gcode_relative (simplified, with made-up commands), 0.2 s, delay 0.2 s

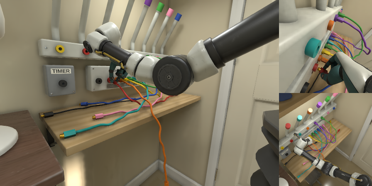R 635 -435 902, 38 -4 -92, -34 -94 -9, 4, tips 15 33 124, 16 58 125, 7 45 63, -11 43 56, -22 42 51. Base. Camera 258 113 979, 40 -90 -20, -91 -41 3

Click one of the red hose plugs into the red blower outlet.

G91 G1 X2.2 Y-1.2 Z0.0 A0.2 B0.6 C-0.1 S0.0
